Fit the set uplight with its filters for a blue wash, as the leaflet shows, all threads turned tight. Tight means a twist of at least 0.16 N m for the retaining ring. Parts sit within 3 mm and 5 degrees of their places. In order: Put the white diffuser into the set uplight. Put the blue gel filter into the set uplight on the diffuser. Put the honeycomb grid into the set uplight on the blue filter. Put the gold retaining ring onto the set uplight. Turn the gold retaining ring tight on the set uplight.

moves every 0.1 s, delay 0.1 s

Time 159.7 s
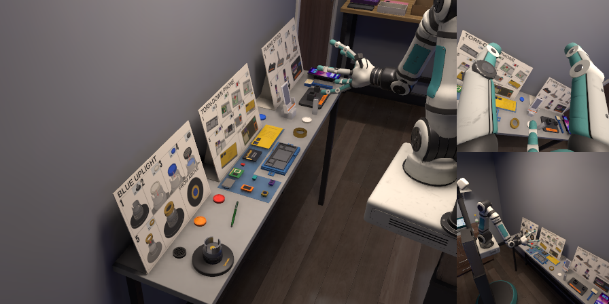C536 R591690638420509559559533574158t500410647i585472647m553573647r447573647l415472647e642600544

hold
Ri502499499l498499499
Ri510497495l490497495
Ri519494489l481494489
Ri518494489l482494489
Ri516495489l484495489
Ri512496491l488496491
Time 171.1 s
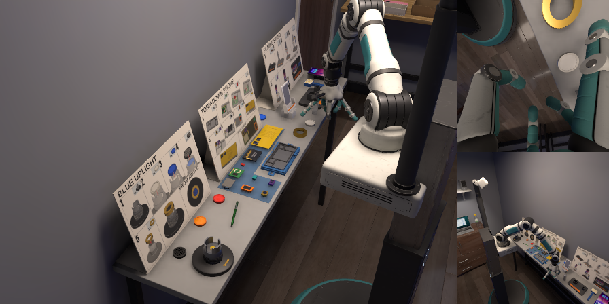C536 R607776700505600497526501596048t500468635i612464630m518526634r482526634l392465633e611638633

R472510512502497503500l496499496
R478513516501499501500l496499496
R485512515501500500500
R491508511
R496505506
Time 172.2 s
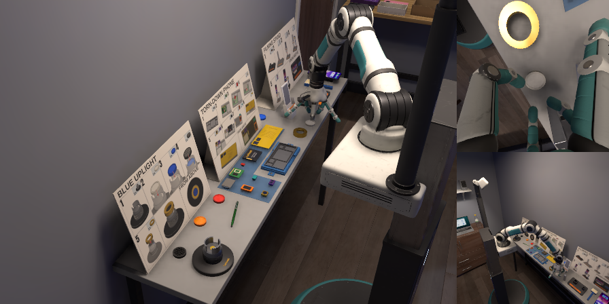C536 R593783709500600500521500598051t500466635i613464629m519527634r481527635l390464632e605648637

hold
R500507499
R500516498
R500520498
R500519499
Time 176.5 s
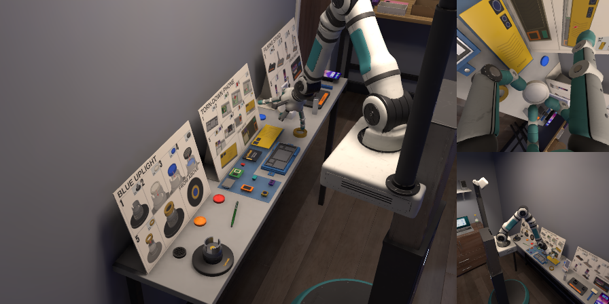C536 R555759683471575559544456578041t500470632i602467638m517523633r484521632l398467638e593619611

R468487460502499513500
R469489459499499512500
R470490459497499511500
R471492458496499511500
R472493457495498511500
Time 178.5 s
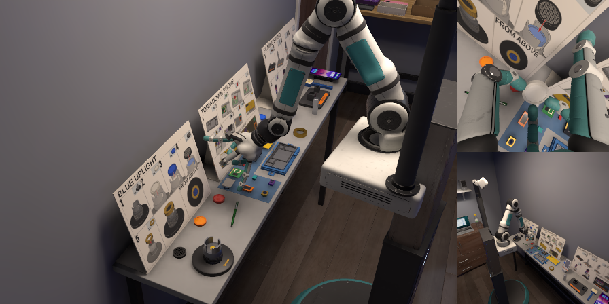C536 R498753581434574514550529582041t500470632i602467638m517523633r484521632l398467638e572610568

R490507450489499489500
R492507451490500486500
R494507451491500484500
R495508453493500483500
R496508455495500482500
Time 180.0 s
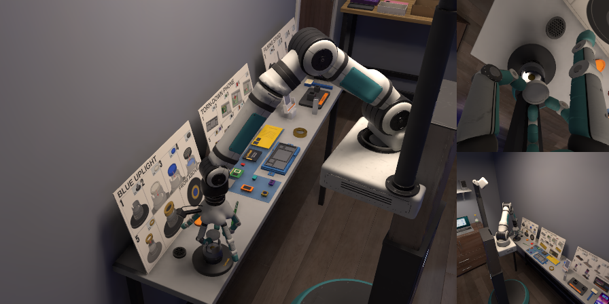C536 R491768510500600501564499577041t500470632i602467638m517523633r484521632l398467638e555628534

hold
hold
hold
hold
hold
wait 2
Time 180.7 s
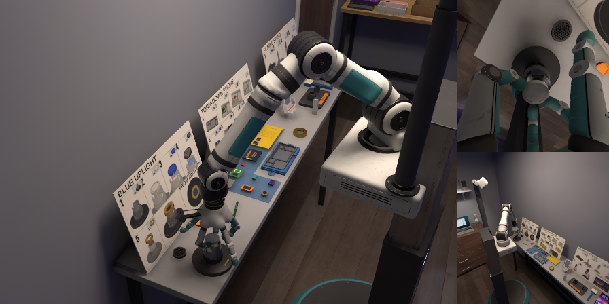C536 R491769508500600501563499578041t500470632i602467638m517523633r484521632l398467638e554630532

hold
hold
R502499501
hold
R502498501
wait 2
R501504502
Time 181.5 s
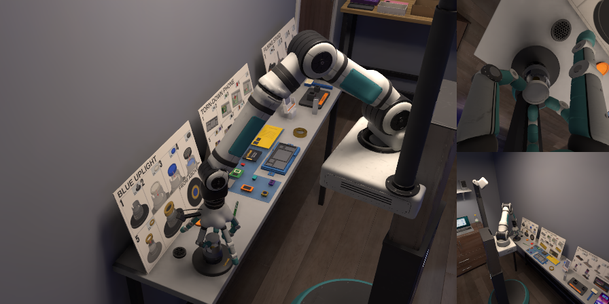C536 R491769508500600501563499578041t500470632i602467638m517523633r484521632l398467638e554630533

R500509503500501500500
R500509502
R501507501
R502507501
R502508500499500501500
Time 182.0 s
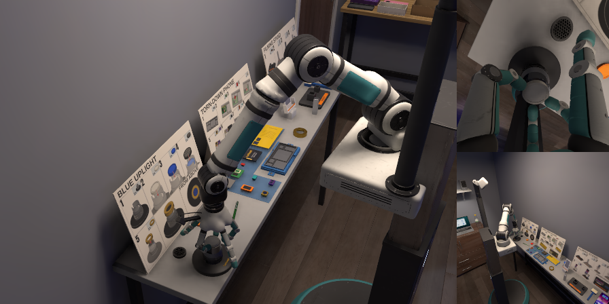C536 R491773509501600501563499577041t500470632i602467638m517523632r484521632l398467638e552632532

R501509500t500501500m499498499
R501509501m499499500
R501507500m499500500
R501505500t500499501i511497491m499500501r500500501l489496491
Rt500501502m500500501
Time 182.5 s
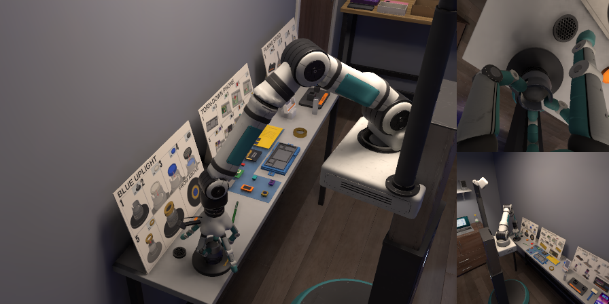C536 R490778509500600500563500577039t500471630i602467638m516522632r484521632l398467638e550635532

R501498500t500499502m500499499l491497493
Rt500500502i502499498m499498499r501499500l500500501
Rt500500501i498500502r501499499l505502504
R502500501i496501503
Ri496501503r501499499
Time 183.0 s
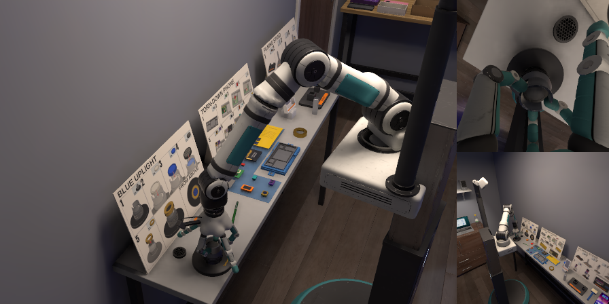C536 R490778508500600500563500577038t500472631i611464631m516522633r485521632l392465634e550635532

Rt500500501i498501501m499498499l497499497
Rt500498502i502499498m501500500r499502501l496498497
Rt500496501i507498494m503504501r496505502
Rt500494504i507498494m504505502r495506503l491497492
Rt500493504r496505502
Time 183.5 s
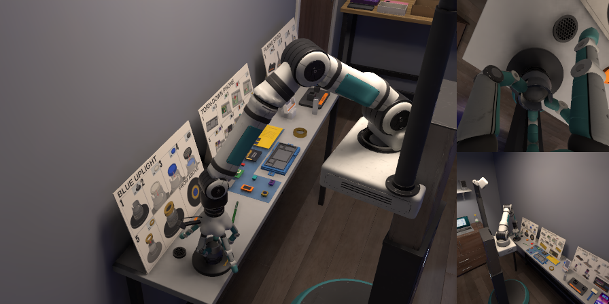C536 R490778509500600500563500577041t500472631i606466636m517523633r483523633l393465635e550635532

Rt500493504m502503501
Rt500493504
Rt500493504
Rt500499501i504499497
Rt500502500
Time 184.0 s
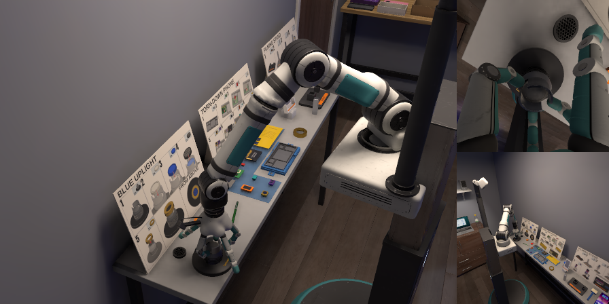C536 R490778509500600500563500577053t500464635i608465634m520527634r480527634l387463629e550635532

Ri504499496
Ri503499497
hold
R501496500t500498502m501502503r499502503
R501488500
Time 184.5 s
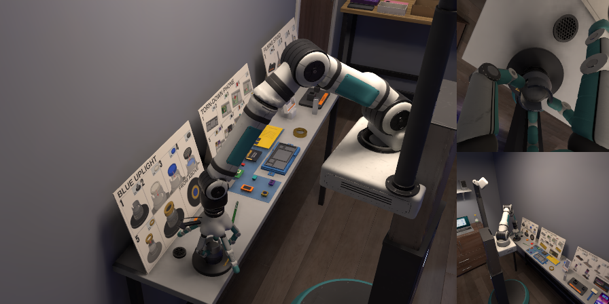C536 R490778509500600500563500577051t500466635i612464630m520527634r480527634l387463629e550635532

R501479500
R502473500
R502471503500499501500
R499470511499495503500
R497471521498492506500
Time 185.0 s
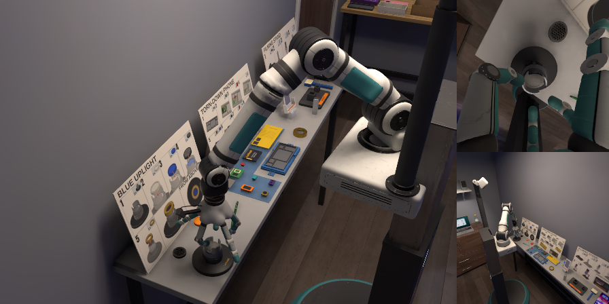C536 R490765509498600500562501578056t500464637i613464629m521529637r479529637l387463629e555628534

R496477530498488509500
R496484534499486510500
R496488536501485510500
R496490536502485511500
R498491536503485511500
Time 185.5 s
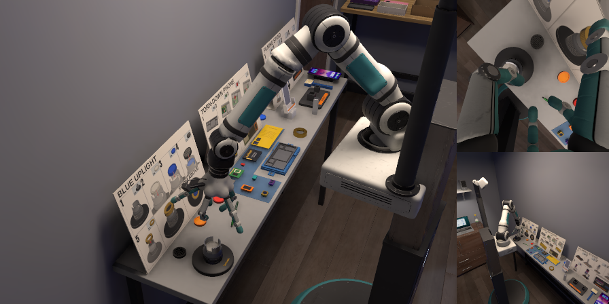C536 R487755527482598496540511591056t500464637i613464629m521529637r479529637l387463629e563617544

R499492537504486511500
R500493537505486511500
R501494536506486511500
R502494535508487511500
R502495535509487510500
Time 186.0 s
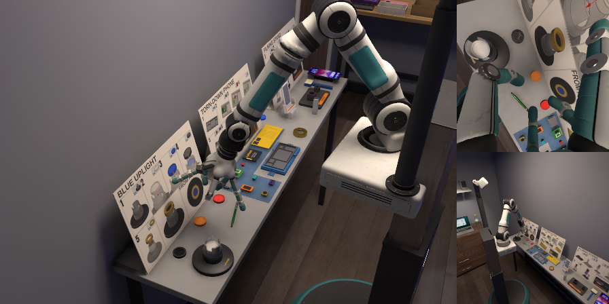C536 R485752546463593497511508599056t500464637i613464629m521529637r479529637l387463629e569612553

R503496534509488509500
R504496534509488509500
R504496536511488509500
R505495538512489508500
R507496538513489506500
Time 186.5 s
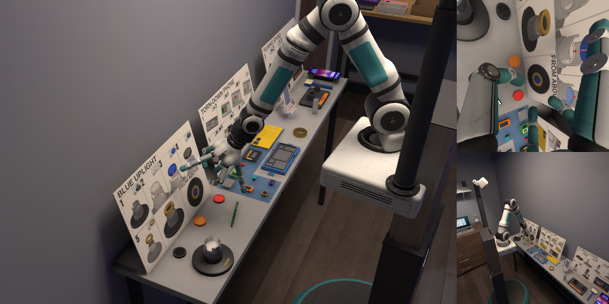C536 R486750565448585503487489599056t500464637i613464629m521529637r479529637l387463629e572610560

R509498537514489504500
R510498537515489502500
R511498537515489500500
R511499536514489498500
R513500536514489496500
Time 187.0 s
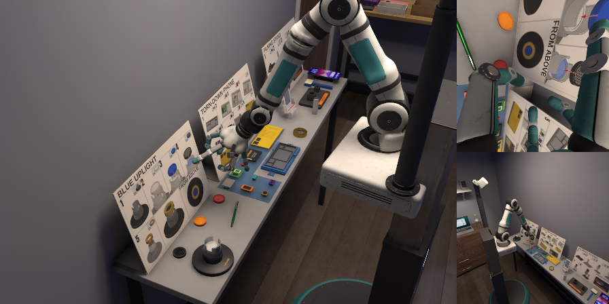C536 R491749585442581512467463587056t500464637i613464629m521529637r479529637l387463629e575609567

R515500536513488494500
R515500535512488492500
R516500534511489491500
R517500534510489490500
R517500534509489489500
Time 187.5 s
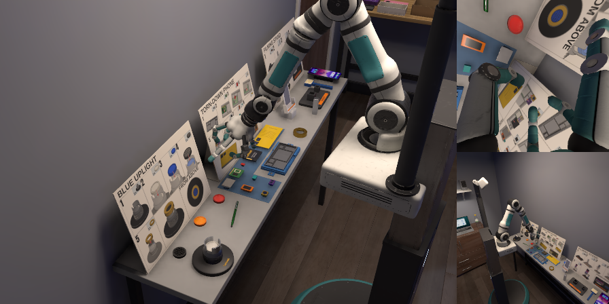C536 R499750604450585519443452567056t500464637i613464629m521529637r479529637l387463629e577608573

R518501534508488489500
R519501534507488488500
R519501534506487488500
R520501534504487488500
R521502533503486488500
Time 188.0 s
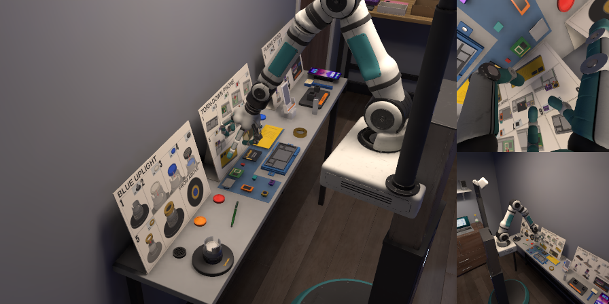C536 R508751622465591521420460544056t500464637i613464629m521529637r479529637l387463629e579609580

R522503532502486488500
R522503531501486488500
R521503530500485489500
R522504530500485489500
R522504529499485489500
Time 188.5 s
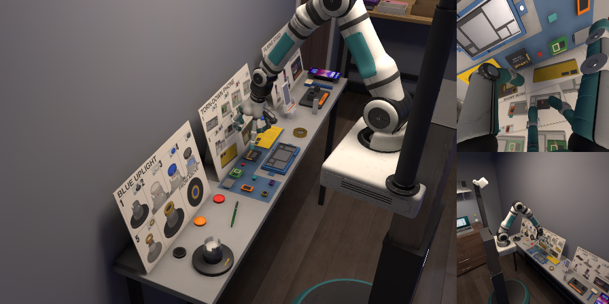C536 R520753639481597514404478518056t500464637i613464629m521529637r479529637l387463629e580612589

R522505528497485490500
R522505529496485491500
R523506528496485491500
R523507528495484492500
R522508528494484493500
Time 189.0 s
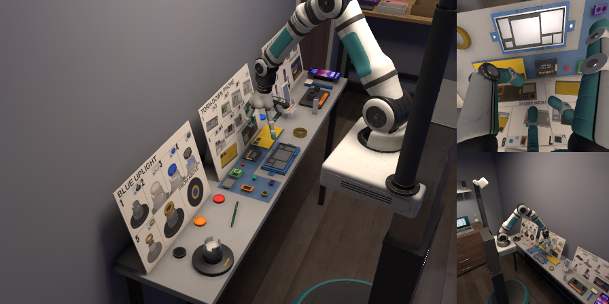C536 R532757655496600504401497490056t500464637i613464629m521529637r479529637l387463629e580617600

R522508527493485494500
R521509526493485494500
R520510525492484495500
R519511524492484496500
R518511523492484497500
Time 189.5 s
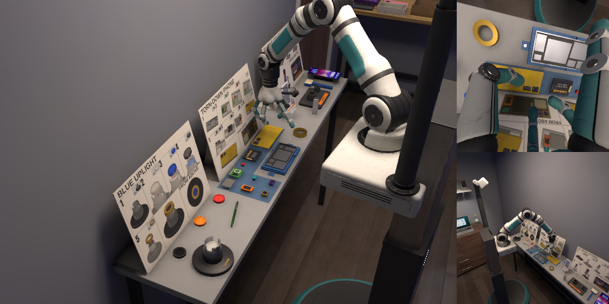C536 R544762669508599490408503460056t500464637i613464629m521529637r479529637l387463629e580628613

R515511522491484498500
R513512521491484499500
R511513520492485500500
R507514518493486501500
R504514517493487501500
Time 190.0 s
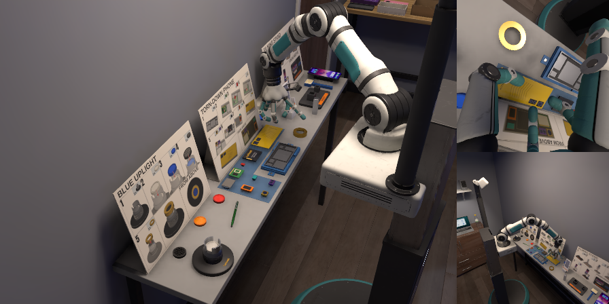C536 R551769681515596477425496435056t500464637i613464629m521529637r479529637l387463629e580642626

R501513514495491501500
R498511511498494500500
R497507507499497500500
R497504504
R499502502
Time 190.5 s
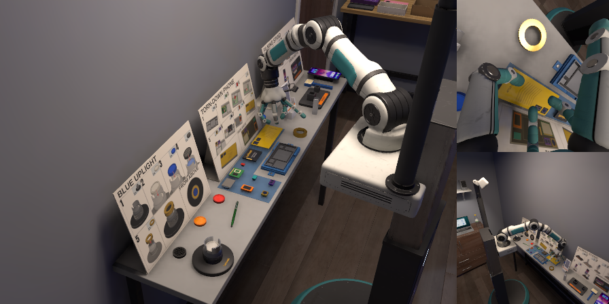C536 R551776687517594472434490426056t500464637i613464629m521529637r479529637l387463629e579656632

hold
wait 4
R500499498
hold
hold
hold
